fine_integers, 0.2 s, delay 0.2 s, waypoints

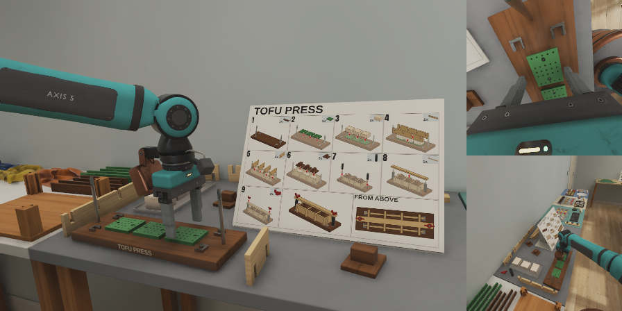R 567 -254 900, -1 0 -100, -99 -15 1, 76. Base. Camera 126 -773 1185, 75 63 -22, 63 -77 -7
56720,-25419,89966,23773,-20487,-78,7569,0,0,0

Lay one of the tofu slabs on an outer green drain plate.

58867,-21229,91602,20838,-23472,-115,7569,0,-8,0
